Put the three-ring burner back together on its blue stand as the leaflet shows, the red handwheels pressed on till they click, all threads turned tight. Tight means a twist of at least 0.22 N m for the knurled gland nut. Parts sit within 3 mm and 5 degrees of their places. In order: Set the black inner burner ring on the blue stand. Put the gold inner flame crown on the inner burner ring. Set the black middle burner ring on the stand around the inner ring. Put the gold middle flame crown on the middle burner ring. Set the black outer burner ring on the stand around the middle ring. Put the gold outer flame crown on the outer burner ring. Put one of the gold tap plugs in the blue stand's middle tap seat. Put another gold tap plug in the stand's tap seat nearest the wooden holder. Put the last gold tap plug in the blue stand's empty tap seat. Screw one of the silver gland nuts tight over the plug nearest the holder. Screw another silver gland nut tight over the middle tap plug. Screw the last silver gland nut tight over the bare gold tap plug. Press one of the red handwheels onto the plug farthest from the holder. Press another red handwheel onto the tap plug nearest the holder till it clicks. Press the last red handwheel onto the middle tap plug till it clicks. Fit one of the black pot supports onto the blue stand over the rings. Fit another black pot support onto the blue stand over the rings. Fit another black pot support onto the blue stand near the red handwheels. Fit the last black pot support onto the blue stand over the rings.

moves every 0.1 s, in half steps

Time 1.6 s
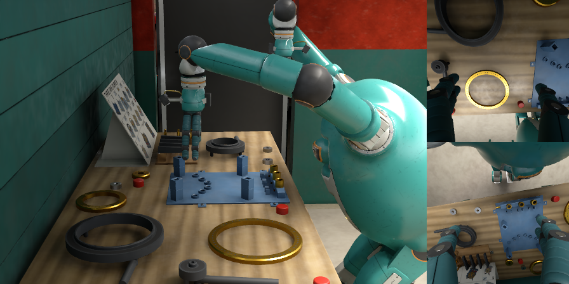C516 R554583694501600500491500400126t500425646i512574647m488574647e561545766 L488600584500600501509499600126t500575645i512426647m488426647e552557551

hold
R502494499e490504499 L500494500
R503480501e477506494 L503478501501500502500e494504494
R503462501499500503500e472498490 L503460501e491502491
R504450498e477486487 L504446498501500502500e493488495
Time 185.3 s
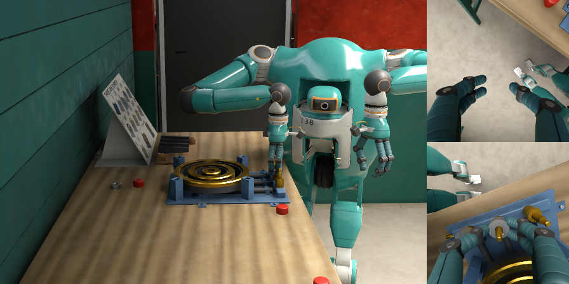C516 R548644665500600500465500406026t500478645i512521646m488521646e481595695 L606624610500600500451500587038t500528645i512473647m488473646e677562631

R501500497499608498500
R499500498499608498500e499498498
R499502498500606500500t500518493i500486495m500485495e497484495
R499502498500606500500t500506499i500495499m500495499
R499500498500600500500t500499500i500501500m500501500
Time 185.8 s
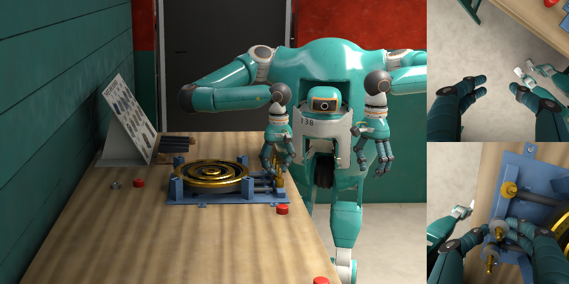C516 R548644665500600500403500477027t500478646i512521646m488522646e481595695 L606624610500600500451500587038t500528645i512473647m488473646e677563631

R499502498500564500500t500498500i500502500m500502500
R500502500t500497500i500503500m500503500
Rt500497500i500504500m500504500
Rt500496499i500505500m500504500
Ri500503500
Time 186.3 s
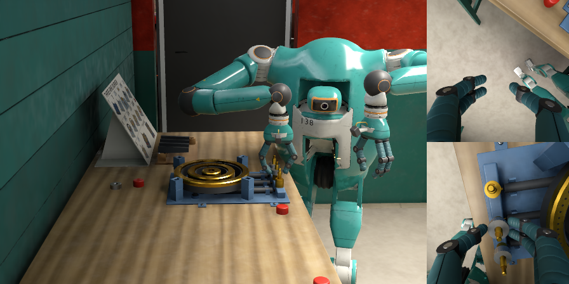C516 R548644665500600500400500505036t500473646i512525646m488526646e481597695 L606624610500600500451500587038t500528645i512473647m488473646e677563631

R500498500500480500500i500502500
R500494500500436500500
R500490500500402500500
R500488500500392500500
R500490500501390502500
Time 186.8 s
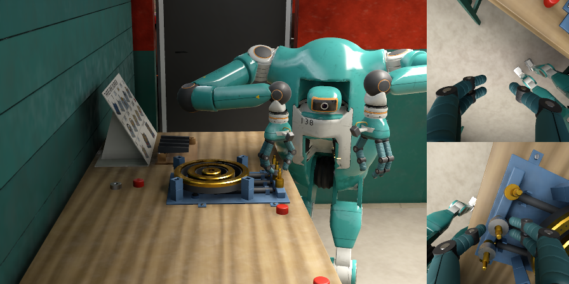C516 R548642665500600500415500447040t500471645i512527646m488528646e480593695 L606624610500600500451500587038t500528645i512473647m488473646e677563631

R499496503501388502500
R500500500500388500500
R500500500500390500500
R497500499500390500500
R498500501500388500500
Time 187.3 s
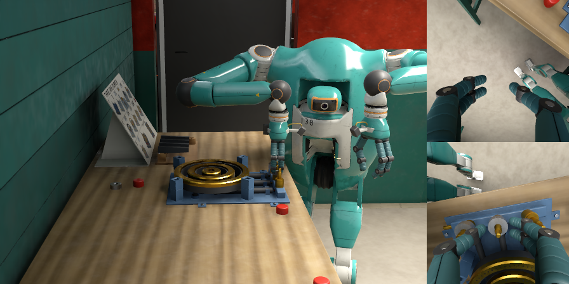C516 R548642665500600500501500400040t500471645i512527646m488528646e479589694 L606624610500600500451500587038t500528645i512473647m488473646e677563631

R498500501500388500500e496478497
R500500500500390500500
R499500498498390501500
R499498498499388503500
R499498498501388502500
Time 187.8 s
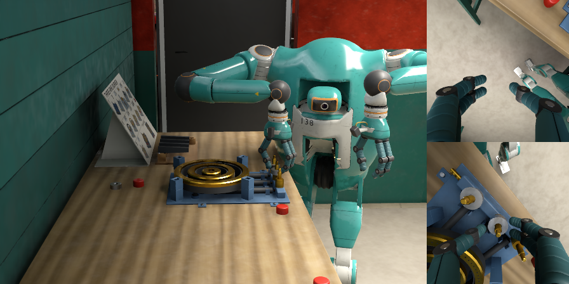C516 R548642665500600500580500440040t500471645i512527646m488528646e479584693 L606624610500600500451500587038t500528645i512473647m488473646e677563631

R500500500501390502500
R499500498500390500500
R501500497500388500500
R502500499501388502500
R502500499501390502500
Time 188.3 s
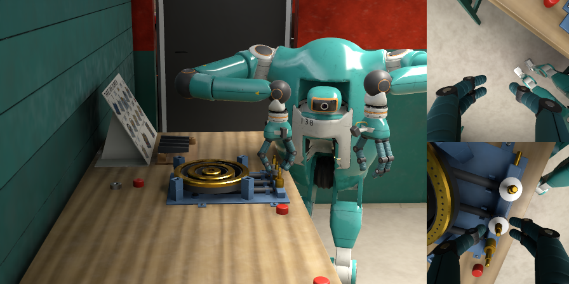C516 R548642664500600501588500547040t500471645i512527646m488528646e479581693 L606624610500600500451500587038t500528645i512473647m488473646e677563631

R502500499500390500500
R500500500500388500500
R500500500500388500500
R502500499500388500500
R502500499498390501500
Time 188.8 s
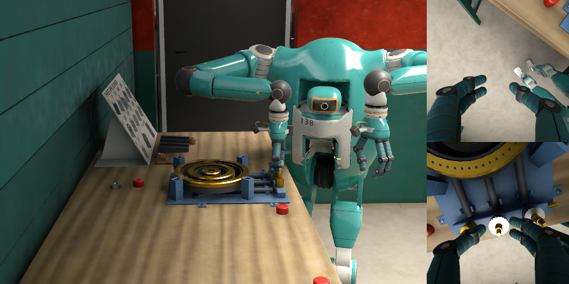C516 R548642664500600500507500600040t500471645i512527646m488528646e479579692 L606624610500600500451500587038t500528645i512473647m488473646e677563631

R500500500498390501500
R501502502501388502500t500507500i500495500m500495500
R501508502501388502500t500510500e503488496
R502510499500410500500t500506500i500495500
R500510500500452500500t500504500i500495500m500495500
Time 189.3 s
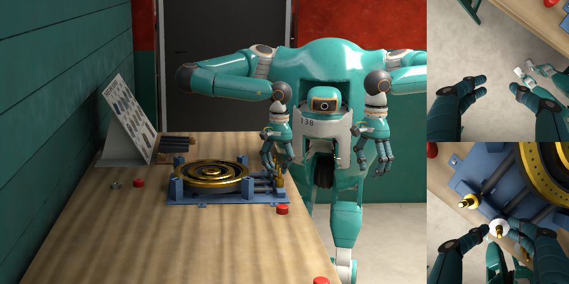C516 R548643664500600500426500567030t500477645i512524647m488524647e479577691 L606624610500600500451500587038t500528645i512473647m488473646e677563631

R500512500t500506498i500494498m500494498
R500508500500498500500t500515494i500488496m500487496
Rt500523490i500482494m500482494
Ri500483494
Rm500482494
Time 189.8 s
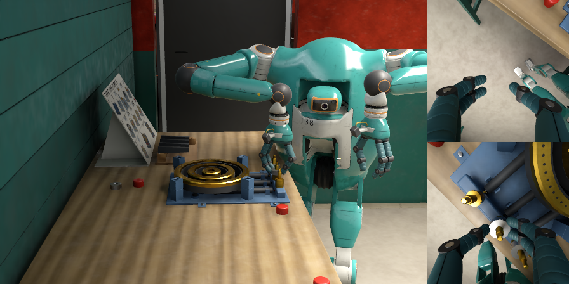C516 R548644664500600500417500556027t500479644i512522646m488523646e479577691 L606624610500600500451500587038t500528645i512473647m488473646e677563631

R500502500500522500500
R498502501500564500500
R498502501499598498500
R498502501499610498500
R498502501500612500500
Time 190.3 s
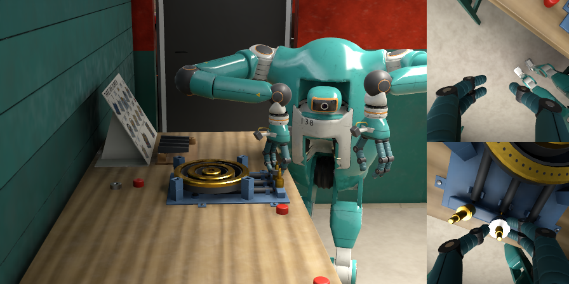C516 R548644664500600500454500589026t500479644i512522646m488522646e479579692 L606624610500600500451500587038t500528645i512473647m488473646e677563631

R498504501500614500500
R500502500499614498500
R499502503499612498500
R501502502501612497500
R501502502502612499500e501510502
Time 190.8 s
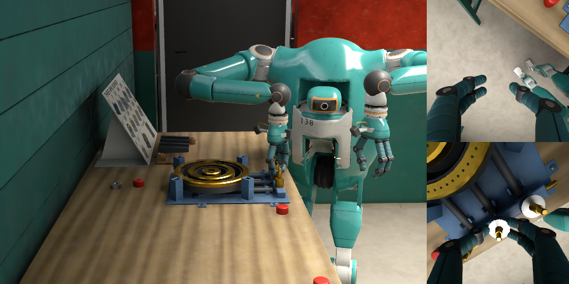C516 R548644664500600500560500580026t500479644i512522646m488522646e479583693 L606624610500600500451500587038t500528645i512473647m488473646e677563631

R501502502500612500500
R501502502500612500500
R501502502499612498500
R503502501499612498500
R503502501500612500500
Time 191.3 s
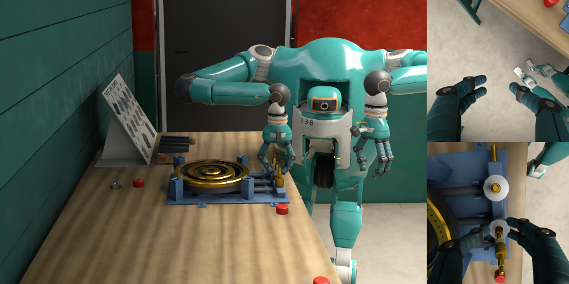C516 R548644665500600500600500492026t500479644i512522646m488522646e479586694 L606624610500600500451500587038t500528645i512473647m488473646e677563631

R503502501500612500500
R502502499499612498500
R502502499499612498500e500512504
R502502499499612498500
R502502499500612500500
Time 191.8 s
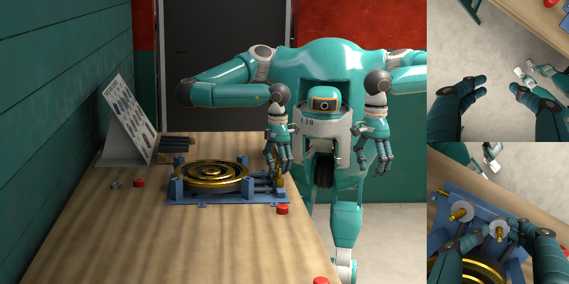C516 R548644665500600500545500411026t500479644i512522646m488522646e479590695 L606624610500600500451500587038t500528645i512473647m488473646e677562631

R502502499500612500500
R501502497499612498500
R501502497499610498500
R501502497500610500500
R499502498500612500500
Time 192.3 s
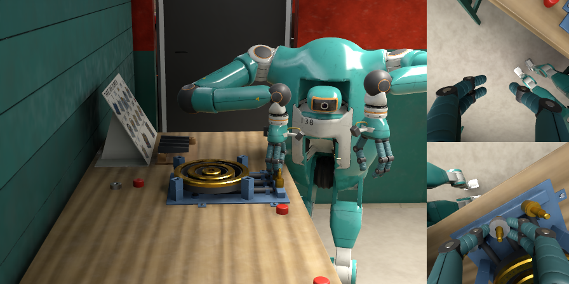C516 R548644665500600500449500414026t500479644i512522646m488522646e481596695 L606624610500600500451500587038t500528645i512473647m488473646e677563631

R499502498500612500500e500498500
R499502498499612498500t500512496i500491498m500490498e496488497
R499502498499612498500t500501500i500499500m500499500
R497502499500590500500t500499500i500501500m500501500
R497502499500548500500t500498500i500503500m500503500
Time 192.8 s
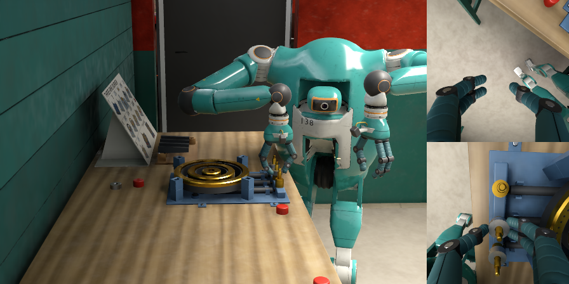C516 R548644665500600499401500487029t500477645i512522646m488523646e481597695 L606625610500600501451500587038t500528645i512473647m488473646e677563631

R500504500t500498500i500503500m500503500
hold
hold
R500494500500454500500
R498490501501410502500
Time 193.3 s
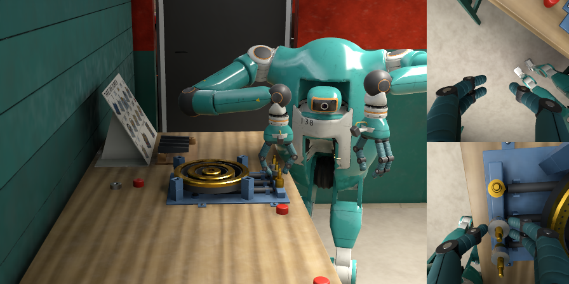C516 R548644665500600499401500488034t500474645i512525646m488526646e481597695 L606624610500600500451500587038t500528645i512473647m488473646e677563631

R498488501501392502500t500499500i500501500
R501488502500390500500t500498500m500501500
R500492500500390500500
R498498501500390500500i500501500
R498500501501390502500t500499500m500501500
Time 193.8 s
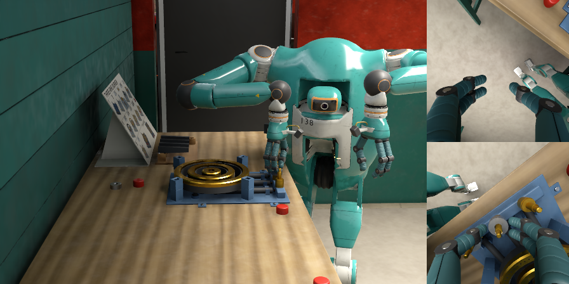C516 R548642665500600500448500414037t500473645i512526646m488527646e480591694 L606624610500600500451500587038t500528645i512473647m488473646e677563631

R498500501501390502500e496478497
R499500498500390500500i500501500
R500500500500390500500
R500500500500390500500
R499500498501390502500
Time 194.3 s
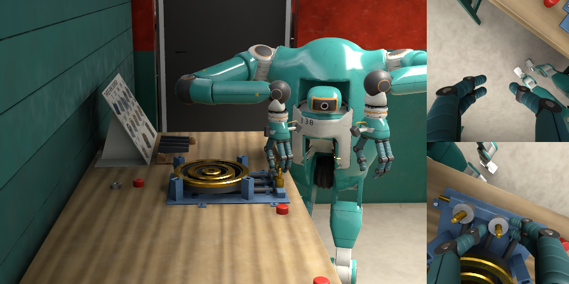C516 R548642665501600500554500416038t500472645i512527646m488527646e479586694 L606624610500600500451500587038t500528645i512473647m488473646e677563631

R499500498501390502500t500499500
R499500498500390500500
R500500500500390500500
R500500500500390500500
R500500500500390500500
